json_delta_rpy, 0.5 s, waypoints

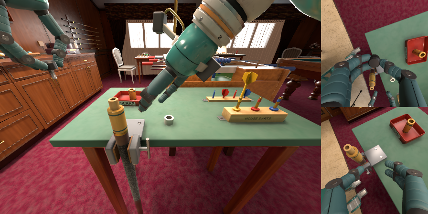R 411 -26 127, 33 50 -80, 82 -58 -3, 48, tips 0 -33 145, 12 31 146, -12 32 146. L 473 193 201, 1 -1 -100, 88 -48 1, 18, tips 0 19 144, 12 -17 145, -12 -15 145. Base. Head -8 30. Camera 196 -12 230, 86 -12 -49, -14 -99 0

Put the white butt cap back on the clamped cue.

{"right": {"position": {"x": 54.1, "y": -63.9, "z": -38.8}, "rotation": {"roll": -15.4, "pitch": 8.8, "yaw": -24.5}, "thumb": {"thumb_x": 0.0, "thumb_y": -0.1, "thumb_z": 0.0}, "index": {"index_x": 0.0, "index_y": -0.1, "index_z": -0.1}, "middle": {"middle_x": 0.0, "middle_y": 0.1, "middle_z": -0.1}}, "left": {"position": {"x": -0.2, "y": -0.3, "z": 0.4}, "grip": 0.02, "thumb": {"thumb_x": 0.0, "thumb_y": -29.2, "thumb_z": -14.4}, "index": {"index_x": 0.0, "index_y": 26.8, "index_z": -13.9}, "middle": {"middle_x": 0.0, "middle_y": 19.9, "middle_z": -8.3}}, "base": {"forward": 0.0, "left": 0.1, "turn_left": 0.0}}
